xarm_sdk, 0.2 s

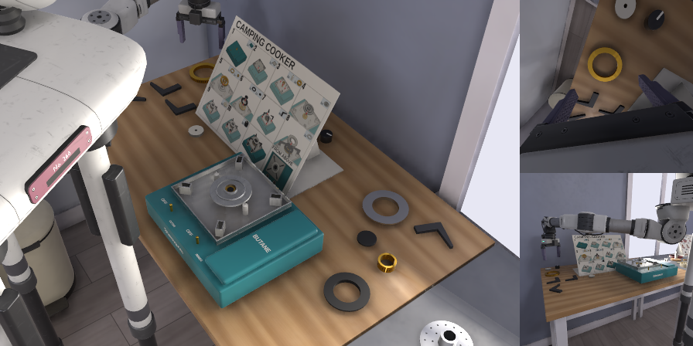R 920 76 124, -1 1 -100, 11 -99 -1, 110. Base. Camera -449 -674 1089, 66 28 -70, 38 -93 -1
arm.set_servo_cartesian([920.2, 76.4, 123.8, -179.6, 0.7, 6.5])
arm.set_gripper_position(850)
base.move(0.0, 0.0, 0.0)

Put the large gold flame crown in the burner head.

arm.set_servo_cartesian([930.6, 75.5, 84.3, -179.5, 0.3, 9.6])
base.move(0.0, 0.1, 0.0)
